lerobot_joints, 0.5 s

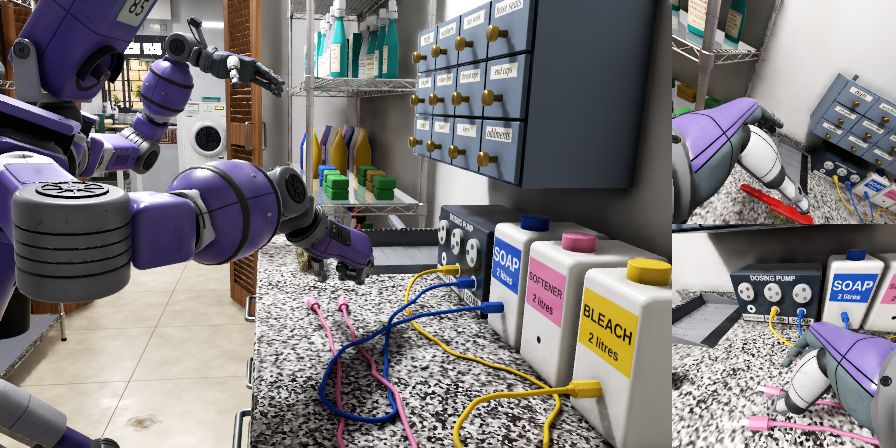R joints 101 77 -71 122 -119 46 -98, 533 -215 68, 15 56 -82, 96 -27 -1, 30, tips 15 16 124, 15 78 125, 7 44 74, -10 40 66. L joints 99 64 -8 105 91 -85 73, 499 277 388, 27 -81 -51, -95 -30 -2, 96, tips 15 12 123, 21 -106 124, 4 -106 125, -13 -107 122. Torso joints 344. Base. Camera 237 -1006 338, 33 92 -21, 94 -33 2
{"right_j1.pos": 100.5, "right_j2.pos": 76.7, "right_j3.pos": -71.2, "right_j4.pos": 122.4, "right_j5.pos": -119.1, "right_j6.pos": 46.4, "right_j7.pos": -97.8, "right_grip.pos": 31, "right_thumb_x.pos": 15.3, "right_thumb_y.pos": 15.9, "right_thumb_z.pos": 124.1, "right_index_x.pos": 14.9, "right_index_y.pos": 77.6, "right_index_z.pos": 125.2, "right_middle_x.pos": 6.7, "right_middle_y.pos": 44.0, "right_middle_z.pos": 74.1, "right_ring_x.pos": -10.4, "right_ring_y.pos": 40.0, "right_ring_z.pos": 65.9, "left_j1.pos": 99.3, "left_j2.pos": 64.2, "left_j3.pos": -8.1, "left_j4.pos": 105.2, "left_j5.pos": 90.9, "left_j6.pos": -84.7, "left_j7.pos": 72.5, "left_grip.pos": 100, "left_thumb_x.pos": 15.0, "left_thumb_y.pos": 12.0, "left_thumb_z.pos": 123.1, "left_index_x.pos": 21.1, "left_index_y.pos": -105.6, "left_index_z.pos": 124.2, "left_middle_x.pos": 3.9, "left_middle_y.pos": -106.2, "left_middle_z.pos": 125.3, "left_ring_x.pos": -12.6, "left_ring_y.pos": -106.9, "left_ring_z.pos": 121.5, "t1.pos": 343.6, "forward.pos": 0.0, "left.pos": 0.0, "turn_left.pos": 0.0}

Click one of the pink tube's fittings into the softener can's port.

{"right_j1.pos": 99.9, "right_j2.pos": 76.5, "right_j3.pos": -71.4, "right_j4.pos": 122.5, "right_j5.pos": -120.0, "right_j6.pos": 45.8, "right_j7.pos": -97.8, "right_grip.pos": 27, "right_thumb_x.pos": 15.3, "right_thumb_y.pos": 19.9, "right_thumb_z.pos": 124.1, "right_index_x.pos": 14.9, "right_index_y.pos": 72.6, "right_index_z.pos": 125.2, "right_middle_x.pos": 6.6, "right_middle_y.pos": 43.8, "right_middle_z.pos": 73.6, "right_ring_x.pos": -10.4, "right_ring_y.pos": 40.4, "right_ring_z.pos": 65.2, "left_j1.pos": 99.3, "left_j2.pos": 64.2, "left_j3.pos": -8.1, "left_j4.pos": 105.2, "left_j5.pos": 90.9, "left_j6.pos": -84.7, "left_j7.pos": 72.5, "left_grip.pos": 100, "left_thumb_x.pos": 15.0, "left_thumb_y.pos": 12.0, "left_thumb_z.pos": 123.1, "left_index_x.pos": 21.1, "left_index_y.pos": -105.6, "left_index_z.pos": 124.2, "left_middle_x.pos": 3.9, "left_middle_y.pos": -106.2, "left_middle_z.pos": 125.3, "left_ring_x.pos": -12.6, "left_ring_y.pos": -106.9, "left_ring_z.pos": 121.5, "t1.pos": 343.6, "forward.pos": 0.0, "left.pos": 0.0, "turn_left.pos": 0.0}
